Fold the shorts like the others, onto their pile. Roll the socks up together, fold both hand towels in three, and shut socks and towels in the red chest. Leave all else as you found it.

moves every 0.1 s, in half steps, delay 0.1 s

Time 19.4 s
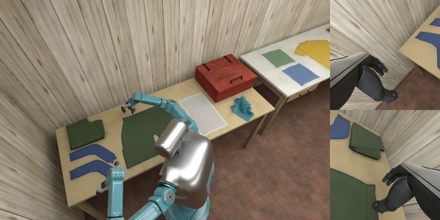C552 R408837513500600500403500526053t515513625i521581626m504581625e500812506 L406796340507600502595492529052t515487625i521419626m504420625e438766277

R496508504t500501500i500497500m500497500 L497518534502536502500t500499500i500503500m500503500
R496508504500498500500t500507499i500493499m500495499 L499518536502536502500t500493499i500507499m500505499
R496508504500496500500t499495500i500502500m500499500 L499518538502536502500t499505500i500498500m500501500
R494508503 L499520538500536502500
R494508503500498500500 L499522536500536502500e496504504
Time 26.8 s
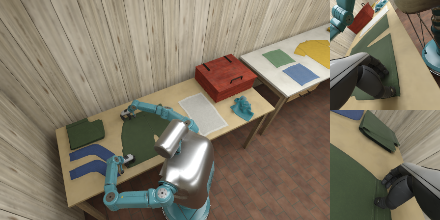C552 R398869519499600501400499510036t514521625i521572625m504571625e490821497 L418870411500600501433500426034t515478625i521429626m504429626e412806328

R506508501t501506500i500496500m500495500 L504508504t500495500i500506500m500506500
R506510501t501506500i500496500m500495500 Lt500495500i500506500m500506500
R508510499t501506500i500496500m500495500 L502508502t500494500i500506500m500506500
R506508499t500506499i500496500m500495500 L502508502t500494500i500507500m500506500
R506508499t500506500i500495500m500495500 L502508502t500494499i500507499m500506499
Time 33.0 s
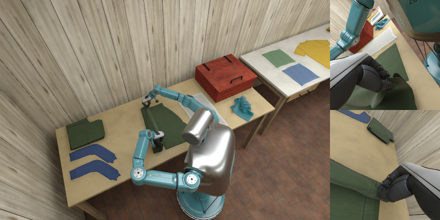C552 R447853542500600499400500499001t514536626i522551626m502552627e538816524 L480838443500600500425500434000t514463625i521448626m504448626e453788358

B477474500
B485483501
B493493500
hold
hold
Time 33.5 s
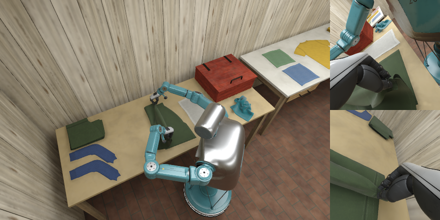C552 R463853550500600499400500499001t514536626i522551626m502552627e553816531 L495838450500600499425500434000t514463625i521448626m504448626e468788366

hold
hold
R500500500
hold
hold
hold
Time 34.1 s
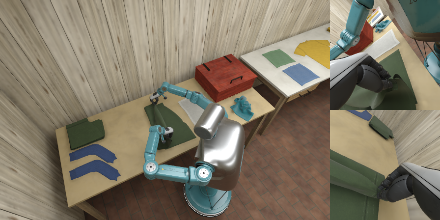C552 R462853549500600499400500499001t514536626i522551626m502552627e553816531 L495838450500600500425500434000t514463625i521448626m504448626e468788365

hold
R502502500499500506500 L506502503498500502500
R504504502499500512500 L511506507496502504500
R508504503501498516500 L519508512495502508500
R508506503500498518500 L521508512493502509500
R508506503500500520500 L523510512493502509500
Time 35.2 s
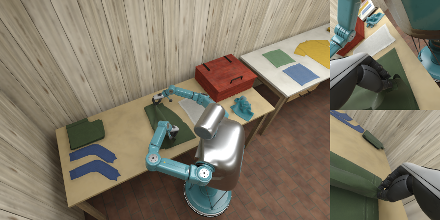C552 R464856550472596498404472498001t514536625i522551626m502553627e568824533 L503842454488599490424485437000t514463625i521448626m504448626e470784377

R508508503500500522500 L523510512493502507500
R508508503500498520500 L521508512493502509500
R506508503500498518500 L519508512493502507500
R504506502499500514500 L515506507495502506500
R502504500499500508500 L508504503e507490513
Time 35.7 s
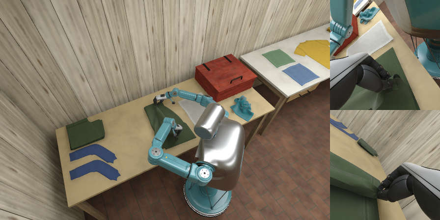C552 R465857551456590498410456497001t514536625i522551626m503553627e576829532 L508844457481597485424476440000t514463625i521449626m504449626e474782385

hold
hold
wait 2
R496500498 B500500499
R493500493500498500500 L498500496498498500500 B500500496
R487500489 L495500491 B500500494
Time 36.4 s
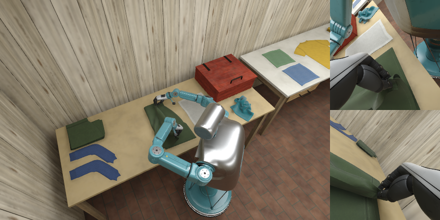C552 R465858551453588498412453497001t514536625i522551626m503553627e576831532 L509844458480597485424474440000t514463625i521449626m504449625e474781387

R481500486500496500500 L493500489500496500500 B500500491
R478500482500494500500 L491500487500496500500 B500500489
R472498477500494500500 L489500485500494500500 B500500487
R468500473500494500500 L489498483500494500500 B500500485
R465500469500494500500 L488498481500494500500 B500500483
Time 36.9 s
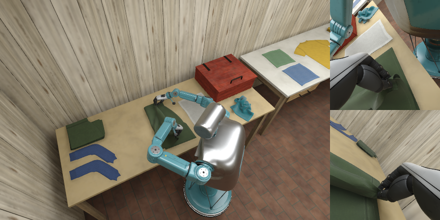C552 R465858551453588498412453497001t514536625i522551626m503553627e576831531 L509844457480597484424474440000t514463625i521449626m504449625e472780388

R463500467500492500500 L486500481500492500500 B500500481
R459500466500492500500 L486500479500490500500 B500500480
R455500464500492500500 L484500476498490500500 B500500479
R453500460502490500500 L484500474498492500500 B500500478
R453498460502490500500 L482500474500492500500 B500500478
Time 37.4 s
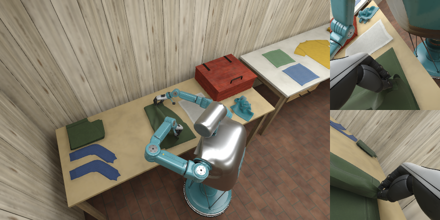C552 R465858551453588498412453497001t514536625i522551626m503553627e575832528 L509844458480597484424474440000t514463625i521449626m504449625e469780389

R453500460500492500500 L482500474500490500500e491488469 B500500478
R453500460500492500500 L484500474500490500500 B500500477
R453498462500490502500 L484500474500492500500 B500500477
R455500462500490502500 L484500474500492500500 B500500478
R457500462500492500500 L484498476500492500500 B500500479
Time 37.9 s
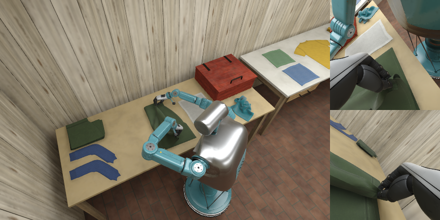C552 R465858551453588498412453497001t514536625i522551626m503553627e573831525 L509844457480597484424474440000t514463625i521449626m504449625e464778392

R459500464500492500500 L486498479500492500500 B500500480
R461500468500492500500 L486500481500492500500 B500500481
R464500471500494500500 L486500481498492500500 B500500483
R468498475500494500500 L489500483498494500500 B500500485
R472498477502494500500 L491500485500494500500 B500500487
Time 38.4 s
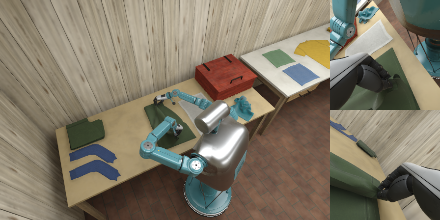C552 R465858551453588498412453497001t514536625i522551626m503553627e572829522 L509844458480597484424474440000t514463625i521449626m504449625e461778394

R478500482500496500500 L491500487 B500500489
R483500486500498500500 L493500489500496500500 B500500491
R487498489500498500500 L497500494 B500500494
R493500493500498500500 L498500496 B500500497
hold
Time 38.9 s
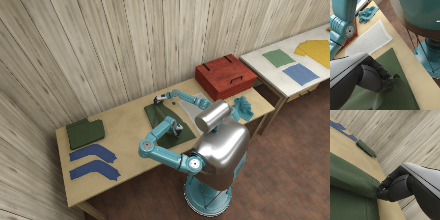C552 R466858551453588498412453497001t514536625i522551626m503553627e571828520 L509844458480597484424474440000t514463625i521449626m504449625e459777395

hold
hold
hold
L506504503498500504500
R502502502500500502500 L511508507495502506500
R504504502500500504500 L519514512493502509500
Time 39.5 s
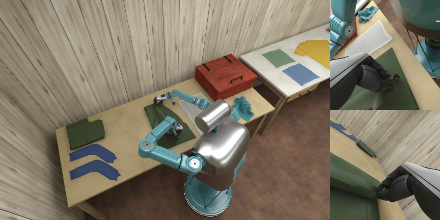C552 R465858551453588498412453497001t514536625i522551626m503553627e571827520 L509844457480597484424474440000t514463625i521449626m504449625e460777396

R506504505500500504500 L525518512491504513500
R506504505500498504500 L529520515491504515500
R506504505500498504500 L531522515491504515500
R506504503500500504500 L531522515491504515500
R506504503500500504500 L531522515489504515500
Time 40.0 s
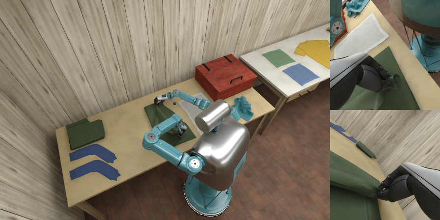C552 R466859552450587497413450496001t514536625i522551626m503553628e572829520 L515849460469592478426462445000t514463625i521449626m504449625e466776409

R506506505502498504500 L531522517489502515500
R506506505502498504500 L529522515489502515500
R506504503499500506500 L529522515491504515500
R506504503 L531522515491504515500
R506504505500500504500 L531522515491504515500e544526546
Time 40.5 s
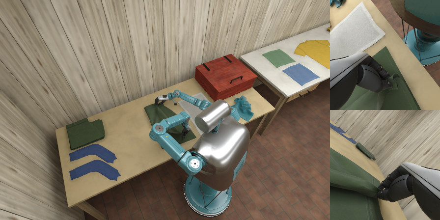C552 R468860552447584497416446495001t514536625i522551626m503553628e573831519 L523855464454583469432445453000t514463625i521449626m504449625e478776424

R504504504500498504500 L531522515489504515500e540542542
R504506502500498504500 L529524515489504515500e543548540
R506504505500498504500 L529524515491504515500t506459478e545546536
R506504505500500504500 L529522513491504515500e547544532
R504504502500500504500 L527520512491504515500e548542528
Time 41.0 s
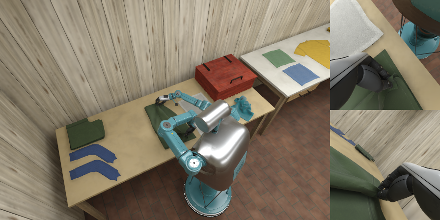C552 R469861553444582496418443495001t514536625i522551626m503553628e574832519 L530861468442572463439431461000t514463625i521449626m504449625e490787436

R504504500500500504500 L523516510493504511500e538536521
L517512508495502508500e529526515
R502502502
hold
hold
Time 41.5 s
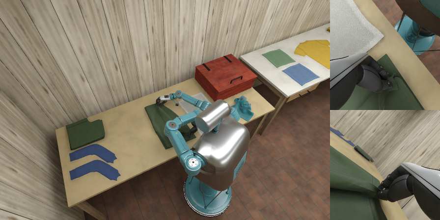C552 R470862554442581496419441495001t514536625i522551626m503553628e574833518 L535864470435565461445424467000t514463625i521449626m504449625e499794441

hold
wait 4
Rt506539480i497477488m502484491 Lt506463481i497524487m501510494
Rt503519492i499494496m502499496 Lt503483492i499505497m500497498
Rt501491499i500517500m499517499 Lt501510499i500484500m500483500
Rt500478500i499523501m498519499 Lt500522500i500478500m499480500
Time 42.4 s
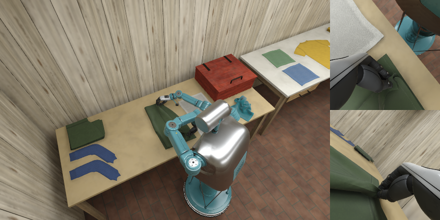C552 R470862554442581496419442495001t515536625i521551626m506554628e574833518 L535864470435565461445424466000t514463625i521448626m505449625e499794441

Rt500475499i499524499m499517498 Lt501526501i500478499m500482501
Rt500485499i500514499m500511498 Lt500515500i500486499m500487500
Rt500496499i500505499m500506499 Lt500504500i500494499m500493500
Li500499500
Lm500496500
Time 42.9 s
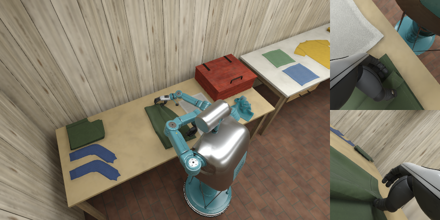C552 R470862554442581496419441495048t515515624i521578625m504577625e574833518 L535864470435565461445424466046t515485624i521422625m504425625e499794441

Lm500495501
hold
Lm500495501
R502498500 L502502502m500495501
R510498503500500498500 L506502503500500496500m500494501e498512498
R518496506500500496500 L510500505503500494500e494518495
R525492508501502494500 L514498505505500490500e489520493
R532488507501504492500 L515498507507498487500e485522491
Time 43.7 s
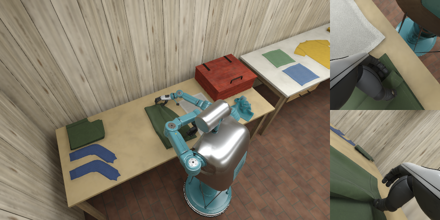C552 R473861555443582496418443495048t515516624i521578625m504578625e576833519 L536864471437567462443426465047t515484625i521422625m504422626e498796440

R537482507501506488500 L517494508510498483500e481528486
R538476503501510486500 L517490508512498483500m500498500e479534484
R536468499499512484500 L516490505512496481500m500502499e478538482
R534464497499512484500 L512488505512496481500m500503499e476532480
R533460495499514484500 L508484505514494483500m500503500e476518480
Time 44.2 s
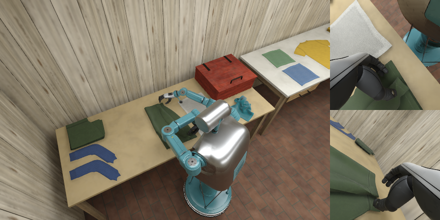C552 R483855556454589501411454502048t515516624i521578625m504578625e588833525 L541863473450580467433440457048t515484625i521422625m504420625e493804437

R533462491497514484500 L506482505514492483500m500502500
R535466491497514486500 L504478504512490483500
R535468491497512488500 L504476502512490483500e471490483
R535470489497510488500 L504474502514490483500
R535468487495510490500 L500470502514490483500
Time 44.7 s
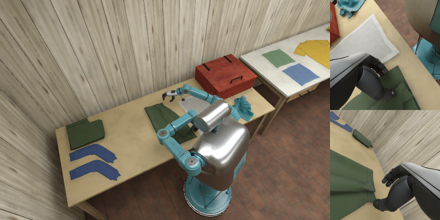C552 R492846553466594505407466513048t515516624i521578625m504578625e597829529 L544857474466590474428457445047t515484625i521422625m504422625e486806432

R535470485495512490500 L498470502511490485500e472494477
R538472483497512490500 L496470500511488487500e474484480
R538472481497510490500 L494468499511484489500
R538472479497510490500 L488468499511482491500
R538472477497510490500 L482468496509480493500
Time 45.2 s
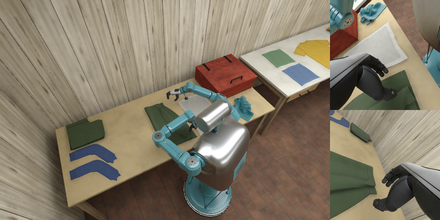C552 R503838549476597505406475524048t515516624i521578625m504578625e603825532 L543849475480596482431473432047t515484625i521422625m504422625e479803426

R538474477497510490500 L476468494509480495500
R538474475495510490500 L472466494510480495500
R539474473495510490500 L467464491511480493500
R541476472497512488500 L461462488509480493500
R541476470497512488500 L457462488509480495500
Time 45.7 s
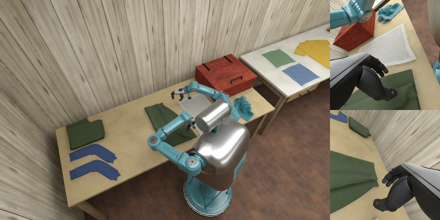C552 R514831542485599504407485534048t515516624i521578625m504578625e607821534 L536840473489599488444484419047t515484625i521422625m504422625e471801418

R541478470497510490500 L453460488509480495500
R539480467497510490500 L449458485511480493500
R539480465497510490500 L447460485511482493500
R537482467497510490500 L447462485509484495500
R533486473497508492500 L455466486506486497500
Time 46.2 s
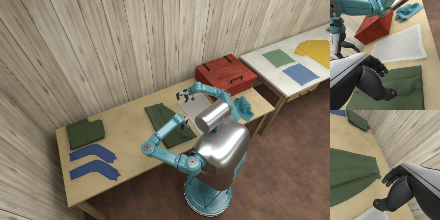C552 R525826533495600502410494544048t515516624i521578625m504578625e610817535 L523829470497600496459495409047t515484625i521422625m504422625e462799405

R524488478497506494500 L463474489504488496500
R518492482497504494500 L471480491504490496500
R511496487498502496500 L480488494
hold
hold
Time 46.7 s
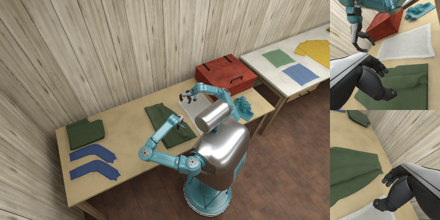C552 R530823528499600500412499548048t515516624i521578625m504578625e610815536 L515823468500600500467500406047t515484625i521422625m504422625e459797396

L500500502
R500500500
R494500499500502500500t500495500i500506500m500505500 L498500500500498500500t500505500i500495500m500495500
R482502498500504500500t500489500i500511500m500511500 L492504499500494500500t500511500i500489500m500489500
R464506499500506500500t500484500i500515500m500515500 L486510499500490500500t500515500i500485500m500485500
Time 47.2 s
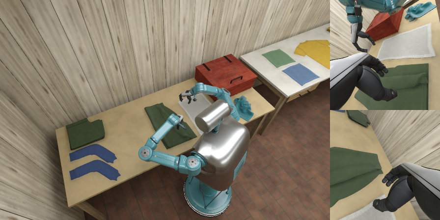C552 R529823528499600500413499549053t515513624i521581625m504581625e609815536 L515823468500600500468500405052t515487625i521420625m504419625e459797396

R448510497500508500500t500483500i500516500m500517500 L480514500500486500500t500517500i500484500m500483500
R438512496500510500500t500483499i500514500m500517500 L476518500500482500500t500517499i500484499m500483500
R430516498500512500500t500488499m500512500 L474522500500478500500t500512498i500488499m500488500
R428522498500514500500i500506499 L472526500500476500500e496506482
R430526496500514500500 L474528502500478500500
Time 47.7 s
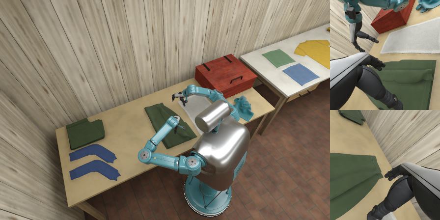C552 R514827528500600500417500556096t515488623i521603625m504605625e595817534 L509828468500600500483500401096t515510623i521394624m504395626e458799392

R432528496502514500500 L478530502500478500500
R434530498502512500500 L480532500500478500500
R436532498500512502500 L480534500502478500500
R438534496500514502500 L482534502502476500500
R442536497500514500500 L484536503500476500500
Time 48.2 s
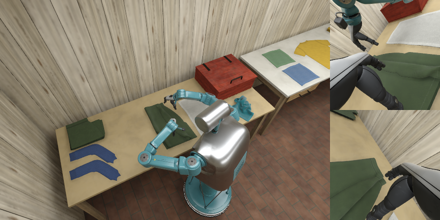C552 R496835527500600500425501566096t515488623i521606624m504606625e579819529 L503837468500600500504500400096t515512623i521396625m504394626e457803389

R444538497502512500500e460502476 L488538503500478500500
R446540497502512502500e462502477 L490540503500478500500
R448540497500514502500 L492540503500478500500
R452542498500514500500 L492540501500478500500
R454542498500514500500 L494542503500478502500
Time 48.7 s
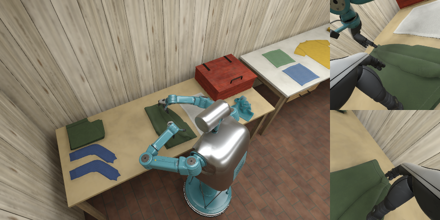C552 R481845526501600500434501575096t515488623i521606624m504606625e567820522 L500847469501600500526500403096t515512623i521396625m504394626e459809389

R456544498500514502500 L496544504500478502500
R458550500502514502500 L498546504500480500500
R462554499502512500500 L500548504500482500500e511524507
R468554497500512500500 L502546504500484500500e511524507
R476548498500510502500 L502542502500488500500e511524507
